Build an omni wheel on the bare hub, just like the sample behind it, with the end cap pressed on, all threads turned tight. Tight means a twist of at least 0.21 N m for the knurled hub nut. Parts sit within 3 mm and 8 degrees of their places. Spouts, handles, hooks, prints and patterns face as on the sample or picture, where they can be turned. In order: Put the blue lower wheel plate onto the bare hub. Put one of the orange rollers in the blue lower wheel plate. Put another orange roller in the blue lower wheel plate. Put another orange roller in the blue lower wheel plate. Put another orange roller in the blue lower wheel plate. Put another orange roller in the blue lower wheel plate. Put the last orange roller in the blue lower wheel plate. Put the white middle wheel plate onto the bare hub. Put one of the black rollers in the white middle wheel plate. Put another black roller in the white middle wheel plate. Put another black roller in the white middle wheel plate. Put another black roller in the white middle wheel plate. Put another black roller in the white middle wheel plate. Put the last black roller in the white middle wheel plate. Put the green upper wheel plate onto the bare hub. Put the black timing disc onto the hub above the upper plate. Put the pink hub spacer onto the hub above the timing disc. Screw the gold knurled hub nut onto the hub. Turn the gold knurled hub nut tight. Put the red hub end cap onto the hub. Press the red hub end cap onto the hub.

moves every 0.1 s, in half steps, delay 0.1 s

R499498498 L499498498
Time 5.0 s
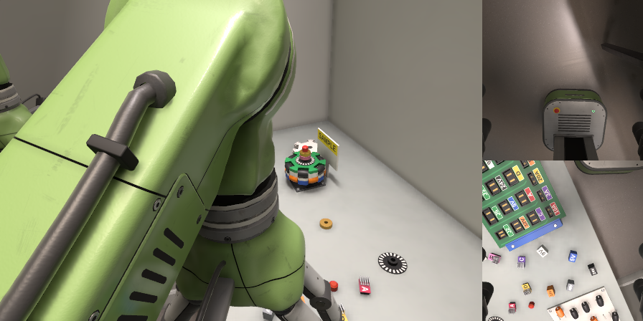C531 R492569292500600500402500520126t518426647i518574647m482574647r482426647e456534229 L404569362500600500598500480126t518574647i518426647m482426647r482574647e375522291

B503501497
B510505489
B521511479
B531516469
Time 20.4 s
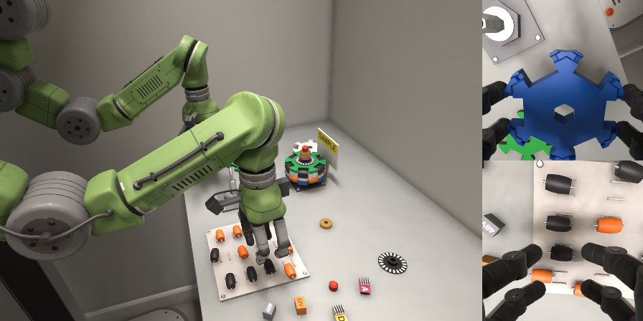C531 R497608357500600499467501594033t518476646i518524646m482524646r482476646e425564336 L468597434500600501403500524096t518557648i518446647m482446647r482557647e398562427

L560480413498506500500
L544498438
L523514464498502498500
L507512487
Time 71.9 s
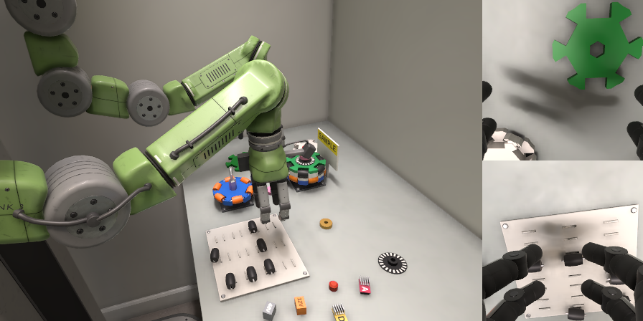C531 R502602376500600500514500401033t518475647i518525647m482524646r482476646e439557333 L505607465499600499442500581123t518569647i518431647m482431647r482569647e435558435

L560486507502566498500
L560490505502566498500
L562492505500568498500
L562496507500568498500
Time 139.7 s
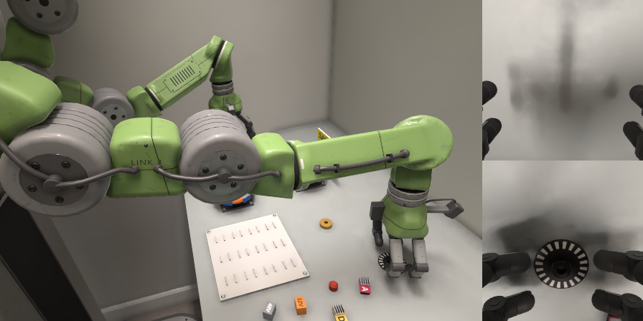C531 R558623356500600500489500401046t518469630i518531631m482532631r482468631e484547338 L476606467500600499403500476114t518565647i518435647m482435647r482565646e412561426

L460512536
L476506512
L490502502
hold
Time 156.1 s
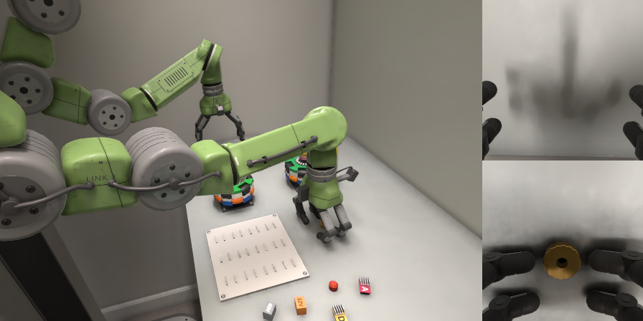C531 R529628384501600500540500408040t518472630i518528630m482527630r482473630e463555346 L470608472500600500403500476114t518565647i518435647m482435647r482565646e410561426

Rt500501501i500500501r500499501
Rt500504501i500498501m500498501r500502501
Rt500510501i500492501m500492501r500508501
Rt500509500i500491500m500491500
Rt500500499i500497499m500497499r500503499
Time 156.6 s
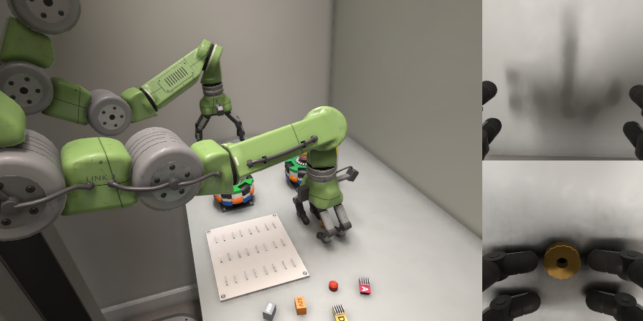C531 R529627384501600500540500408030t519478631i518524631m482523631r482477630e463555346 L470608472500600500403500476114t518565647i518435647m482435647r482565646e410561426

Rt500501499i500495498m500496498r500504498
Rt500500499
R496502498t500502500m500497499r500504499
R496496498t500503499i500496498m500497499r500503499
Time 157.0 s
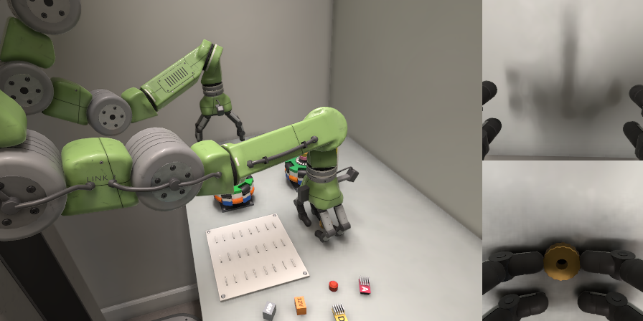C531 R529628384501600500540500408024t518480629i518520629m482518629r482481629e463555346 L470608472500600500403500476114t518565647i518435647m482435647r482565646e410561426

R496486498i500495499m500497500r500503500
R496470498500496500500t500504499m500497500r500503500
R492454502500492500500t500504499i500495499
R474434512500482500500t500505499i500494498m500498500r500502500
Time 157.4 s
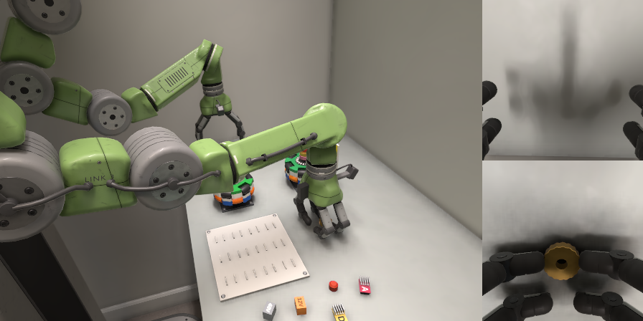C531 R529624384500600500542500409023t518480630i518519630m482515629r482485628e462553345 L470608472500600500403500476114t518565647i518435647m482435647r482565646e410561426

R454420524500472500500i500493498m500498500r500502500
R430426537500468500500
R412440547500466502500
R403454553500464502500
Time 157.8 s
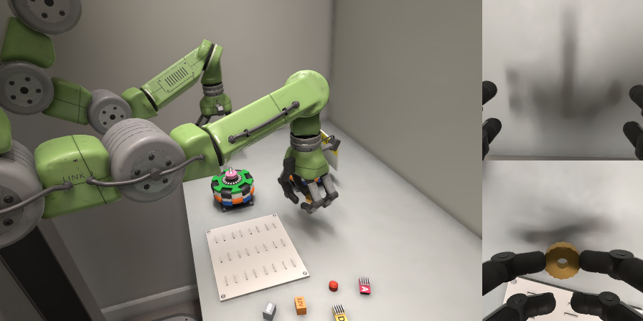C531 R520610389501600500557499418023t519481630i518520630m482513629r482487628e455550345 L470608472500600500403500476114t518565647i518435647m482435647r482565646e410561426

R401464555500464502500
R399474555498466502500e460500506
R397480557498466502500e464502508
R401484555500466502500e468502508
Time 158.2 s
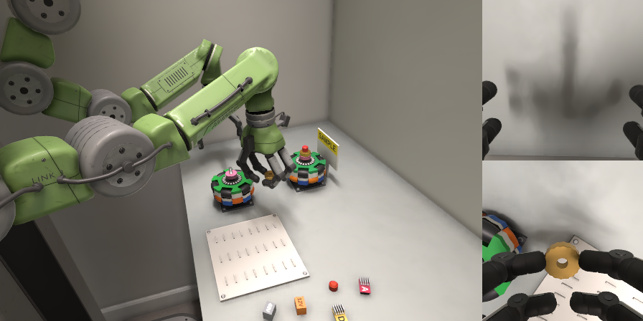C531 R496601403501600500578499438023t519481630i518520631m482513628r482487628e443548346 L470608472500600500403500476114t518565647i518435647m482435647r482565646e410561426

R408490549500470502500
R432498535500478502500
R460504518502488502500
R482506506502494502500
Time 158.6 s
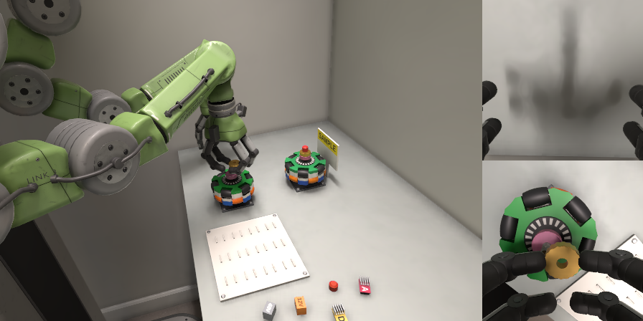C531 R479600412501600499589499454023t519481631i518520631m482513628r482487628e439548347 L470608472500600500403500476114t518565647i518435647m482435647r482565646e410561426

hold
hold
hold
R500502500
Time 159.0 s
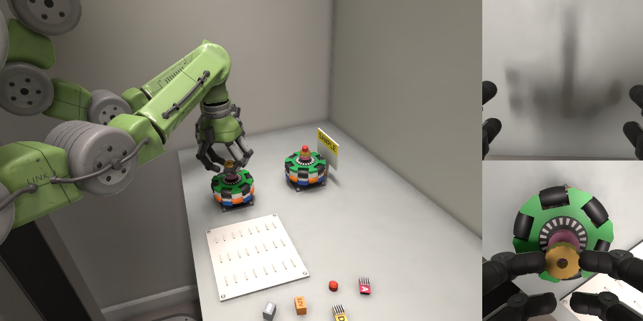C531 R478601413500600500590500456023t519481631i518520631m482513628r482487628e439549347 L470608472500600500403500476114t518565647i518435647m482435647r482565646e410561426

R500504500498500500500
R500504498
R500504498
R500506498
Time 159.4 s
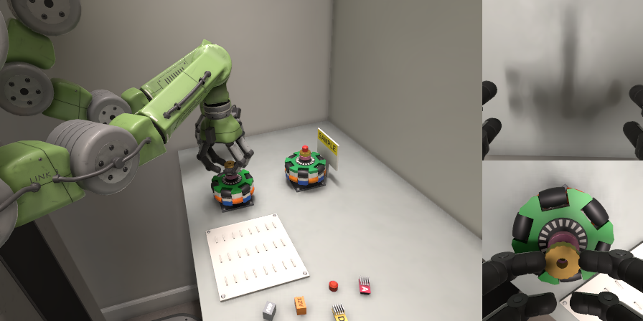C531 R478601413500600499590500456023t519481631i518520631m482513628r482487628e439549348 L470608472500600500403500476114t518565647i518435647m482435647r482565646e410561426

R498506498
R498508498
R498510498
R500510498
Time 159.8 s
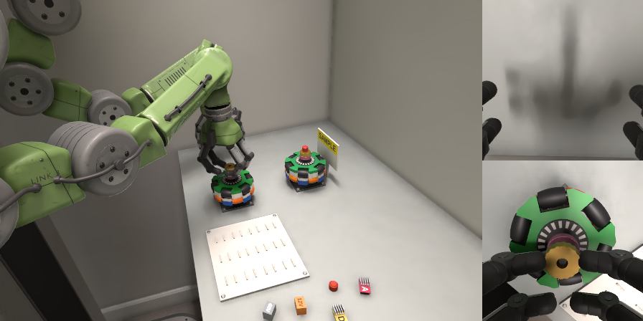C531 R478603413500600499590499456023t519481631i518520631m482513628r482487628e439549348 L470608472500600500403500476114t518565647i518435647m482435647r482565646e410561426

R500508498
hold
hold
hold
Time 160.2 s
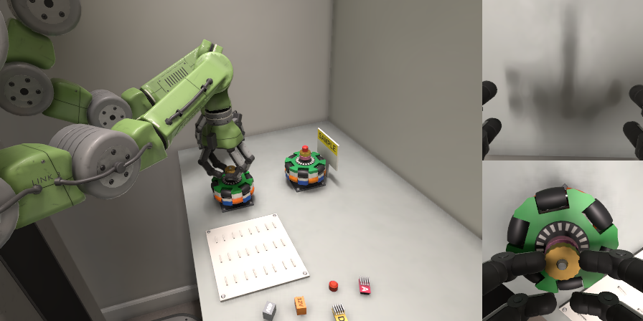C531 R478605413500600499590500456023t519481630i518520631m482513628r482487628e439550348 L470608472500600500403500476114t518565647i518435647m482435647r482565646e410561426

hold
hold
hold
R494500500500532500500
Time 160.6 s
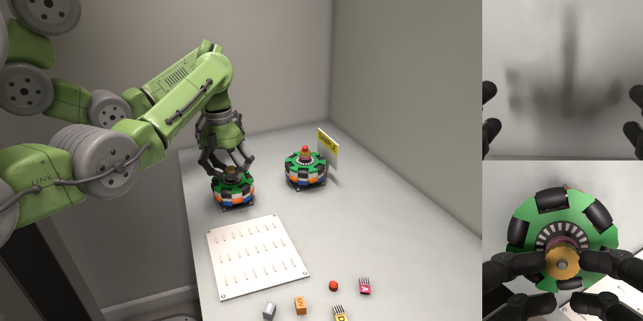C531 R478605413500600499590500456023t519481630i518519631m482513628r482487628e439550348 L470608472500600500403500476114t518565647i518435647m482435647r482565646e410561426

R490500504500568500500t500506498i500491496m500498499r500502499
R490500508500590500500i500490496m500497499
R490500510502602500500r500502499
R492500512502610500500t500506497
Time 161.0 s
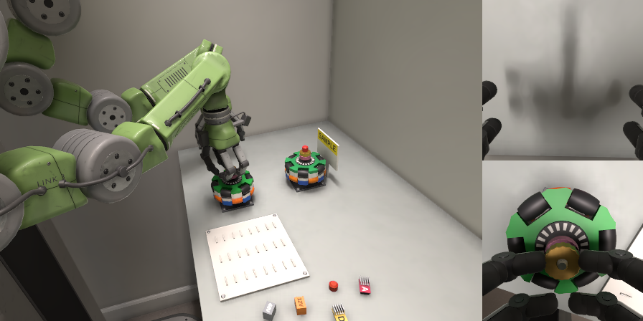C531 R476605415500600500546500411022t519481631i518519630m482511628r482489628e439554349 L470608472500600500403500476114t518565647i518435647m482435647r482565646e410561426

R496500512500612500500
R498500512500612500500
R502500512500610500500
R504500512500610500500
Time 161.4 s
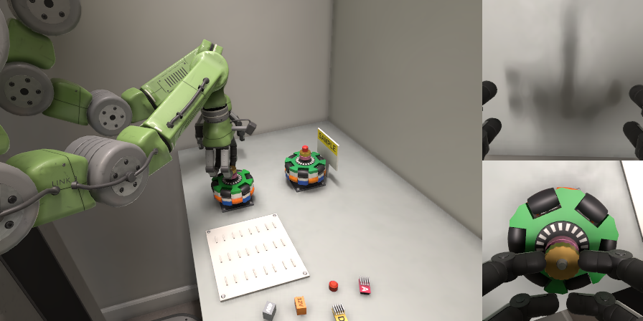C531 R476605418500600500465500406022t519481630i518519630m482510628r482489627e440558352 L470608472500600500403500476114t518565647i518435647m482435647r482565646e410561426

R508500510500610500500
R510500508502610500500
R512500506502612500500
R512500502502612500500
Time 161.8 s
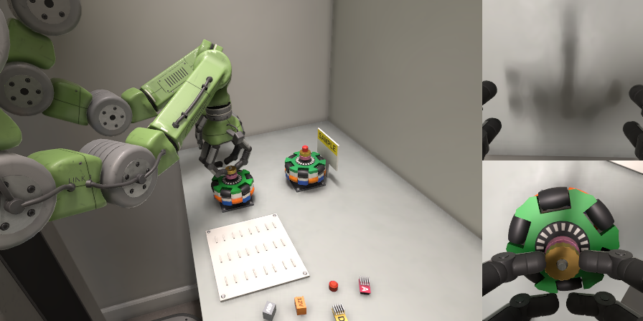C531 R479605421500600501407500464022t518481630i518519630m482510628r482489627e442561355 L470608472500600500403500476114t518565647i518435647m482435647r482565646e410561426

R514500498500610500500
R514500496500610500500
R514500494502610500500
R512500490502610500500
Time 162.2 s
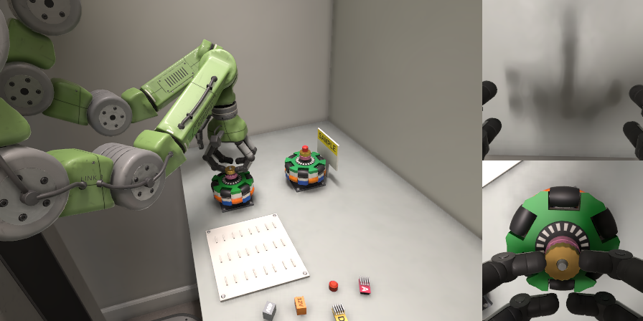C531 R482605421501600501411500545022t519481630i518519630m482510628r482489627e444564356 L470608472500600500403500476114t518565647i518435647m482435647r482565646e410561426

R510498486500610500500
R506500484500612500500
R504500484500612500500
R502500484500610500500e498502492
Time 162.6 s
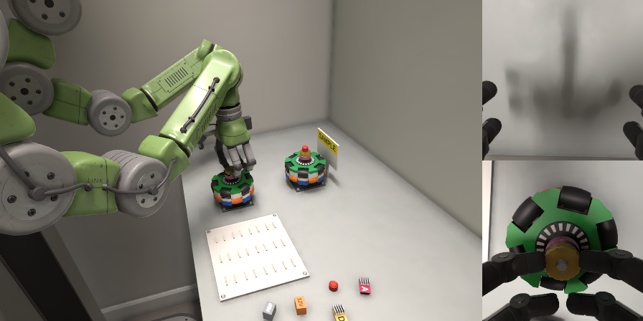C531 R484605418501600500474500597022t518481630i518519630m482510628r482489627e445567356 L470608472500600500403500476114t518565647i518435647m482435647r482565646e410561426

R498500482500608500500
R494500482500610500500
R492500484500610498500
R490498486500610498500
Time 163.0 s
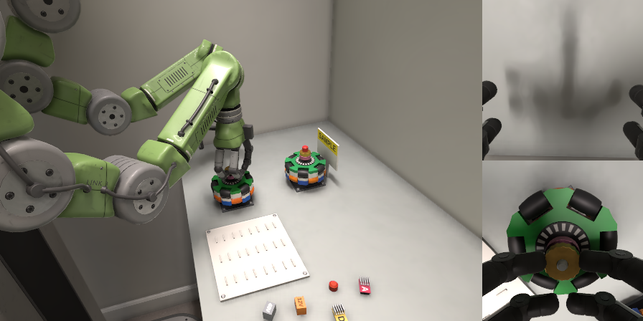C531 R484605415501600499545500589022t518481630i518519631m482510628r482489627e444568354 L470608472500600500403500476114t518565647i518435647m482435647r482565646e410560426

R488498488502606500500
R488500490502594500500
R490500492500574500500
R492498496500542500500
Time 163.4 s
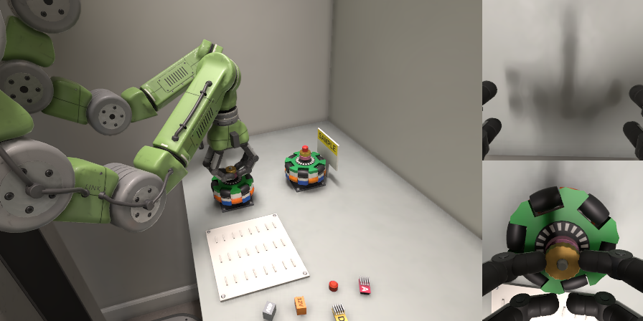C531 R481605413500600500596500529022t519481630i518519631m482510628r482489627e443570352 L470608472500600500403500476114t518565647i518435647m482435647r482565646e410560426

Re498478496
hold
Re498480498
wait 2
Rt500504499i500493497
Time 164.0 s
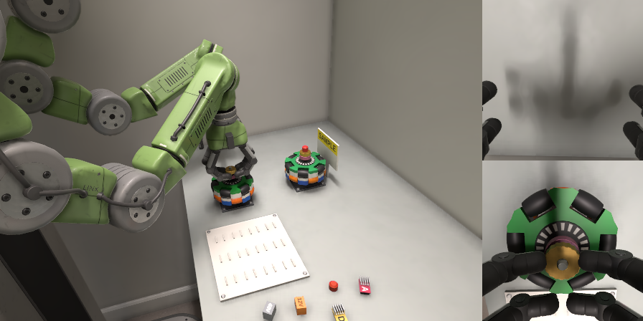C531 R481605413500600500597500524022t519481630i518519631m482510628r482489627e443570352 L470608472500600500403500476114t518565647i518435647m482435647r482565646e410560426

R500498498500494500500t500501499i500497499
R504498500500466500500t500499500i500501500m500501500r500499500
R508498502500434500500t500499500i500501500m500502500r500498500
R510498504500410500500t500498500i500502500m500503500r500497500
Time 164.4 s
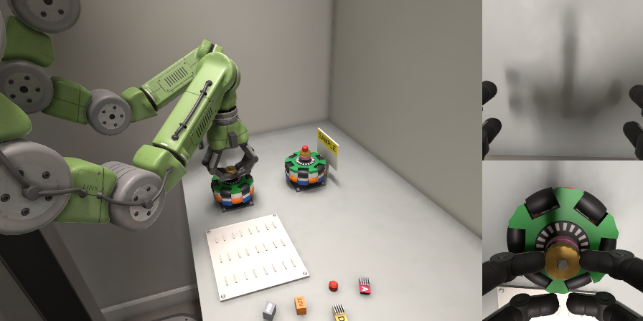C531 R482605413500600500591500541025t519480631i518521631m482511628r482489627e443570352 L470608472500600500403500476114t518565647i518435647m482435647r482565646e410560426

R510498506500394500500t500498499i500502499m500503500r500497500
R508498510500388500500t500495500i500505500m500507501r500493501
R506500512500388500500t500497500i500504500m500509502r500492502
R502498514500388498500t500499500i500502500m500508502r500493502
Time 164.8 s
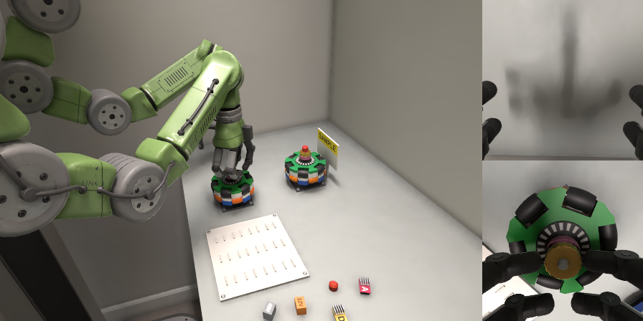C531 R484605416500600499524501597033t519476631i518525631m482517628r482482628e444566354 L470608472500600500403500476114t518565647i518435647m482435647r482565646e410560426

R498498514502388498500t500501500i500499500m500506502r500495502
R496498514500386500500i500498500
R492498512500386500500r500498501
R488498510500388500500
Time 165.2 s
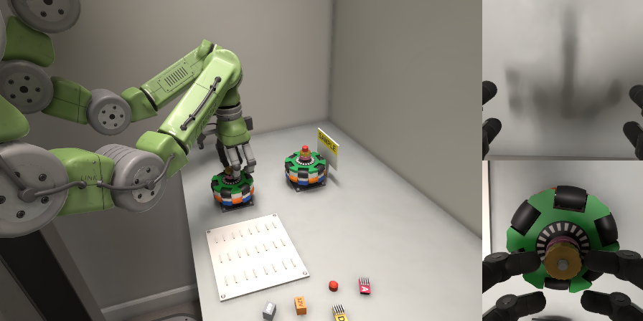C531 R484605419501600500443500582031t519477631i518524631m482523630r482478630e444563356 L470608472500600500403500476114t518565647i518435647m482435647r482565646e410560426

R486500508500388500500
R484500506500388500500
R484498502500386500500
R482498498500386500500
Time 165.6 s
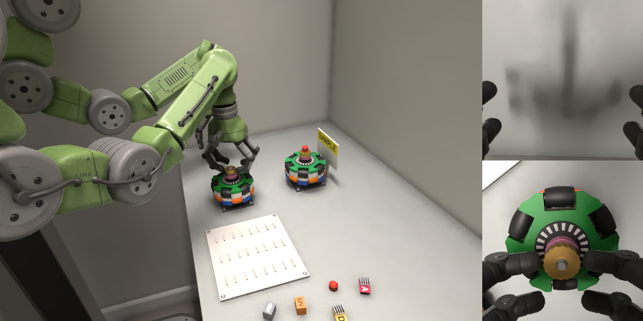C531 R481605421500600500401500510031t519477631i518523631m482523630r482477630e443560356 L470608472500600500403500476114t518565647i518435647m482435647r482565646e410560426

R482498496500388500500
R484500492500388500500
R484500488500388500500
R488498486500388500500
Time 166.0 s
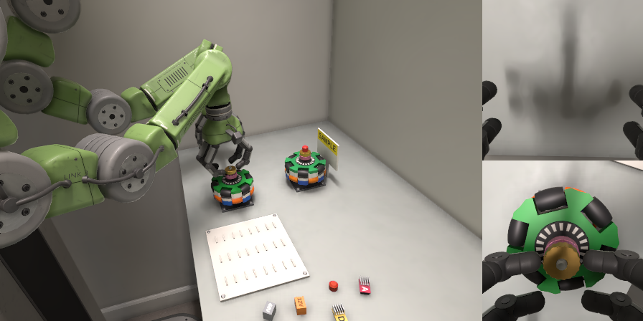C531 R477605420500600500420500440031t519477631i518523631m482523630r482477630e441557354 L470608472500600500403500476114t518565647i518435647m482435647r482565646e410560426

R490498484500386500500
R494498482500386500500
R496500482500388500500
R500500482500388500500
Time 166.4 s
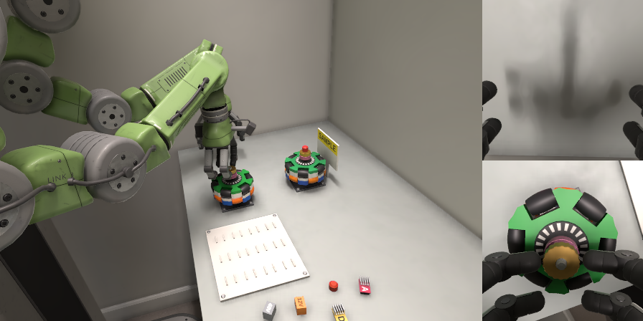C531 R476605417500600500494500400031t519477631i518523631m482523630r482477630e439555351 L470608472500600500403500476114t518565647i518435647m482435647r482565646e410560426

R504500480500388500500
R506498482500388500500
R510498486500390500500
R510500490500404500500
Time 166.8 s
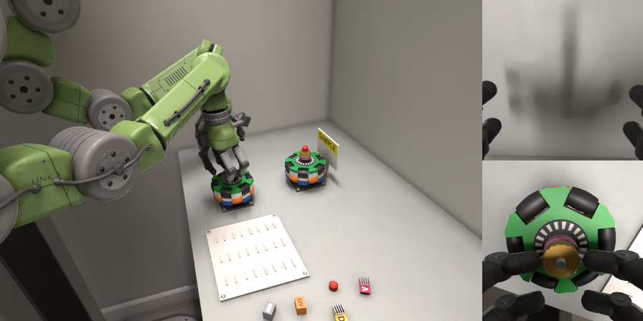C531 R477605413500600500577500437031t519477631i518523631m482523630r482477630e439550347 L470608472500600500403500476114t518565647i518435647m482435647r482565646e410560426

R508500492500424500500
R504498494500458498500
R500498496500486500500
hold
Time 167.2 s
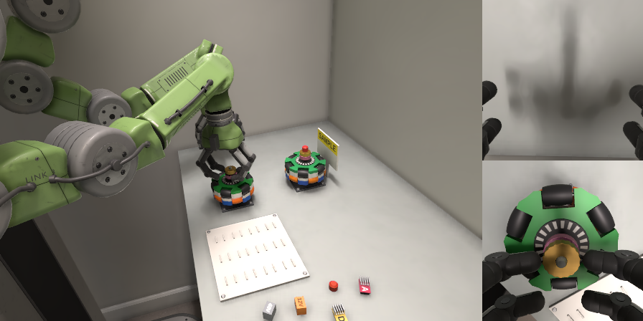C531 R479605412500600500595500468031t519477631i518523631m482523630r482477630e439549347 L470608472500600500403500476114t518565647i518435647m482435647r482565646e410560426

hold
Rt500503500i500497500m500498500r500503500
Rt500505500i500495500m500495500r500505500
Rt500505500i500495500
Rt500499500i500495500m500495500r500505500
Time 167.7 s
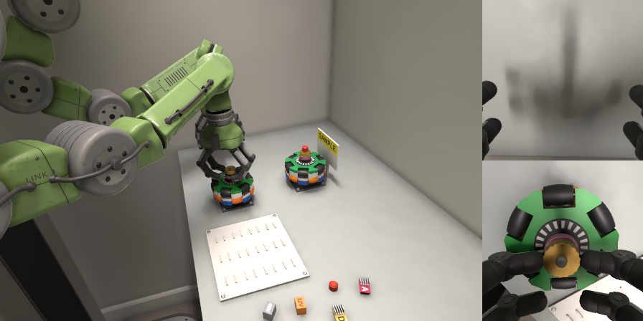C531 R479605412500600500595500468025t519480631i518520631m482519630r482481630e439549347 L470608472500600500403500476114t518565647i518435647m482435647r482565646e410560426

Ri500499499m500498500r500502500
Rt500501499i500496498m500498499r500502499
Rt500505497i500493496m500496497r500504497
Rt500506497i500491495m500494496r500506496
R498498500500506500500t500505498i500491496
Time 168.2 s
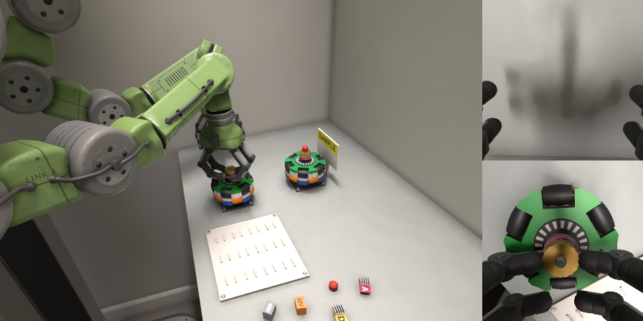C531 R479605412500600500595500468024t519480630i518519630m482515629r482485629e439549347 L470608472500600500403500476114t518565647i518435647m482435647r482565646e410560426

R494498502500534498500t500506498i500490496m500495499r500505499
R488498504502566498500
R488498506502590500500
R488498508500606500500
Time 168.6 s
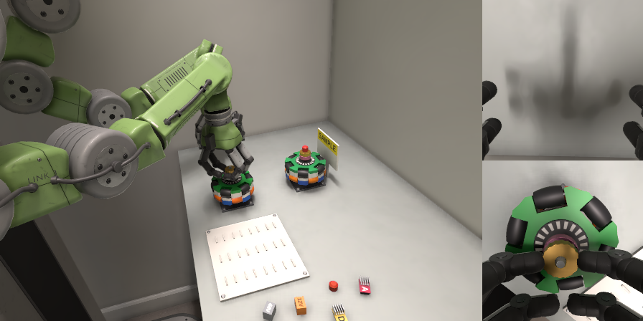C531 R477605413500600500578500438023t519480630i518518630m482510627r482490627e438551347 L470608472500600500403500476114t518565647i518435647m482435647r482565646e410560426

R490500512500612500500
R492500516500614500500
R496498516500614500500
R500498514500612500500
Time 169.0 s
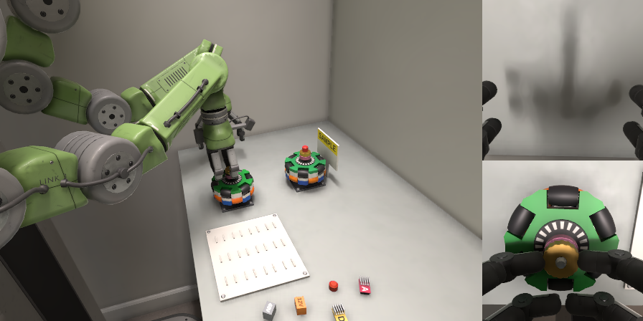C531 R475605417500600500506500400023t519480630i518519630m482509627r482491627e439555350 L470608472500600500403500476114t518565647i518435647m482435647r482565646e410560426

R504498514502612500500
R508500512500614500500
R510500510500614500500
R512498508500612500500
